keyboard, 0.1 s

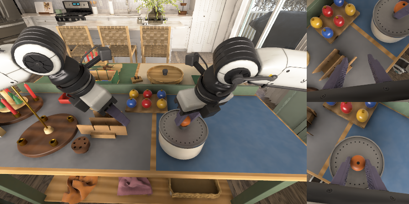R 107 326 297, -11 93 34, 95 -1 32, 40. L -113 307 293, 27 91 30, 75 0 -67, 56. Base. Head 0 40. Camera 445, 0 64 77, 100 0 0

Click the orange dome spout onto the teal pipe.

R> r4 x39
